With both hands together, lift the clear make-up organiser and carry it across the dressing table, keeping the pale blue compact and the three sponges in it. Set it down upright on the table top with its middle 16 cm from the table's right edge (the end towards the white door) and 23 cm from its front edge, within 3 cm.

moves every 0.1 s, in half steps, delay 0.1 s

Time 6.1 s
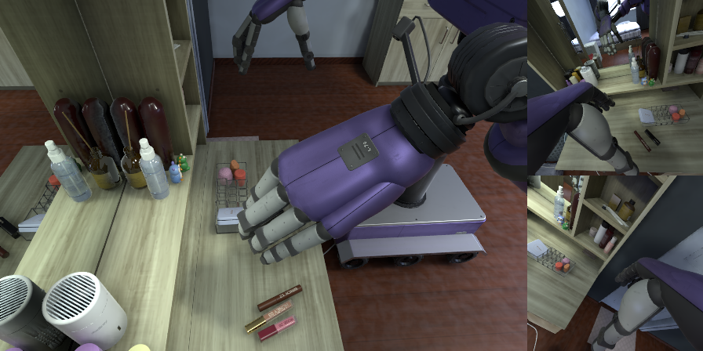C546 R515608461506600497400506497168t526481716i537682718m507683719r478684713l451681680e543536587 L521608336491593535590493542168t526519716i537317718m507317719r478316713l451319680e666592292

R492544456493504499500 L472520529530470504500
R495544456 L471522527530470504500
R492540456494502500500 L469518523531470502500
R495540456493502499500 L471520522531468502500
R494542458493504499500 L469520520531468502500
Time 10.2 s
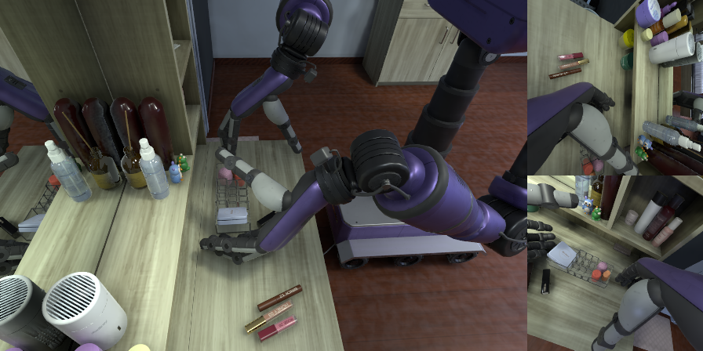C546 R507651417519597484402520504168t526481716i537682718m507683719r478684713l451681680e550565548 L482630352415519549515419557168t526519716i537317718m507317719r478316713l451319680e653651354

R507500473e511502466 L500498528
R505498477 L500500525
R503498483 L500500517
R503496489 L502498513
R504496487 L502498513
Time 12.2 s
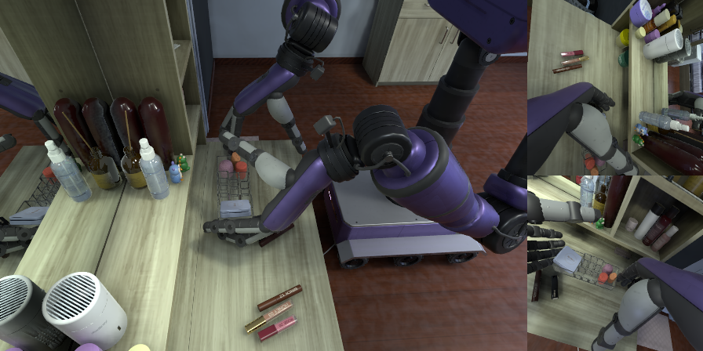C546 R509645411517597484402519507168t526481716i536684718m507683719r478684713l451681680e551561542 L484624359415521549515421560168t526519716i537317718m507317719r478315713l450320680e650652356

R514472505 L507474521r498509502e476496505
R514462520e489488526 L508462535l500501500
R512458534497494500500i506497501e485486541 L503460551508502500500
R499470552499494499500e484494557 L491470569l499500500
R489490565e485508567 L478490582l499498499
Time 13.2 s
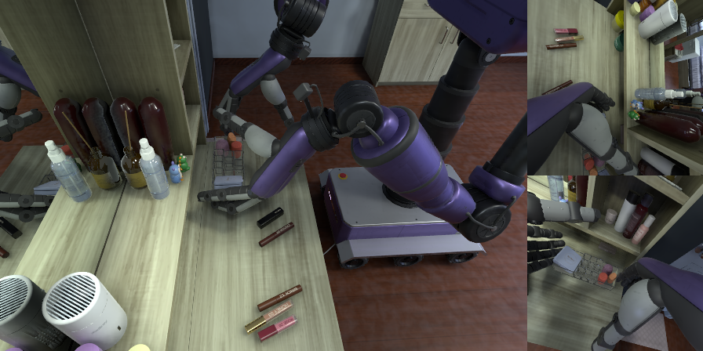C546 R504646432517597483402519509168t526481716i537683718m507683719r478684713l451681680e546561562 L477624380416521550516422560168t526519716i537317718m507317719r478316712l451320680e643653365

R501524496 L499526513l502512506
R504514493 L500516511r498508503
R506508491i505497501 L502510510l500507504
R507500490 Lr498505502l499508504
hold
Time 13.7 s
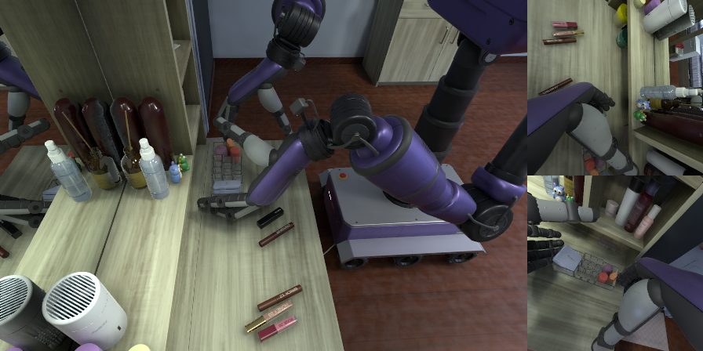C546 R503652433517597484402519510168t526481716i537683718m507683719r478684713l451681680e547565563 L477630381416521550517422560168t526519716i537317718m507317719r478319714l454326683e646655366

R508498491 Lr498504501
Ri506496501 Lr497503500
Ri505495502 L500498508r497502500l498506503
R508496500i505493502 L500498503r497501500
R509496511i505492503 L503498491
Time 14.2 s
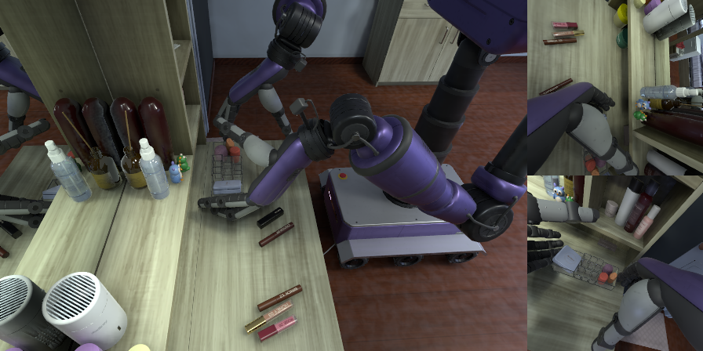C546 R503652433516597484402518510168t526481716i537683718m507683719r478684713l451681680e547565563 L477630380416521551516422560168t526519716i537317718m507317719r477319713l453327684e646655366

R510494524i505492502 L508494477r499500500l498505502
R516490538i503494502 L518488464r501498500
R527478549i500496501e495496551 L532478456r502497499l499498499e504490473
R539466555i496506498e494486552 L545466451r502497499l500493497
R550452549i496509497 L557452455l500492496
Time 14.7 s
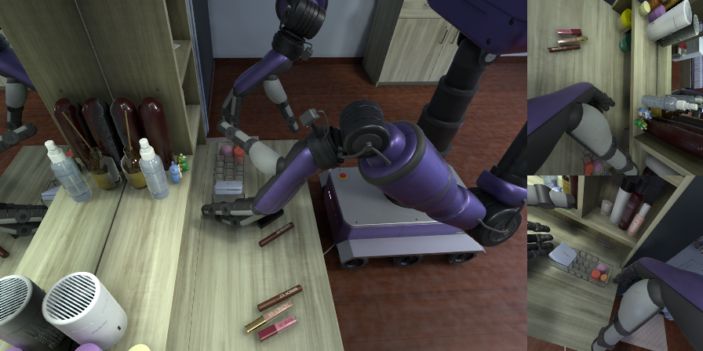C546 R507649442516597483402517507168t526481716i541673721m507683719r478684713l451681680e546565573 L481627372416519551516419557168t526519716i537317718m507317719r477318713l451330685e649654363

R560446542i497509498 L565444465l500492496
R554448530 L555444478
R543454519i499500500 L542452488
R528466511 L527466495500502500500l499498499
R520478505 L517476497
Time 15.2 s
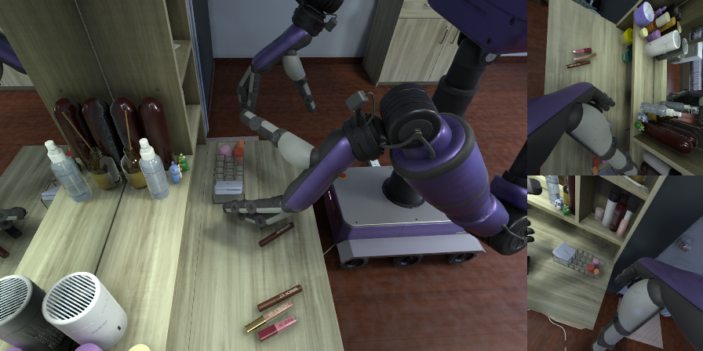C546 R519636451515597482402517507168t526481716i537679720m507683719r478684713l451681680e544560584 L495615365416519550515419557168t526519716i537317718m507317719r478316713l451321681e654652356

R513488501 L510488498
Re500496494 Ll500499500
R503498500
hold
hold
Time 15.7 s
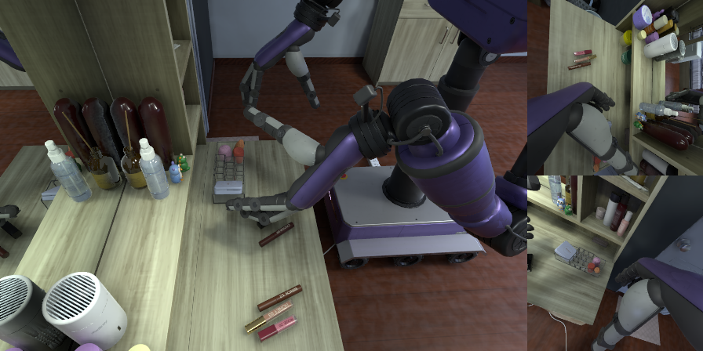C546 R521634451517597483402519506168t526481716i537682719m507683719r478684713l451681680e544557583 L497613365416519551516419556168t526519716i537317718m507317719r478316713l451320680e654652355

hold
hold
hold
hold
hold
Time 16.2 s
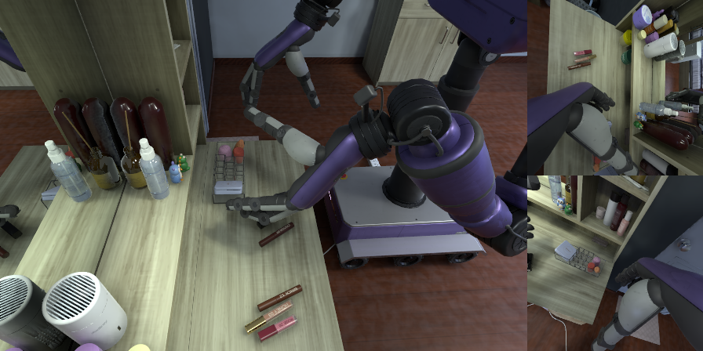C546 R521634451518597483402519506168t526481716i537682719m507683719r478684713l451681680e544557583 L497613365416519551516419557168t526519716i537317718m507317719r478316713l451321681e654652355

hold
hold
hold
hold
hold
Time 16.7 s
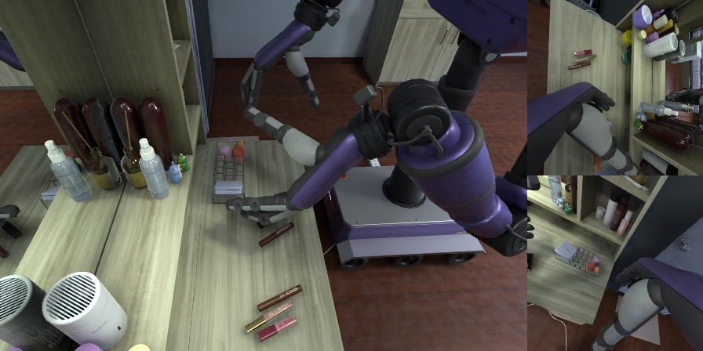C546 R521634451518597483402519506168t526481716i537682719m507683719r478684713l451681680e544557583 L497613365416519551516419557168t526519716i537317718m507317719r478316713l451321681e654652355

done
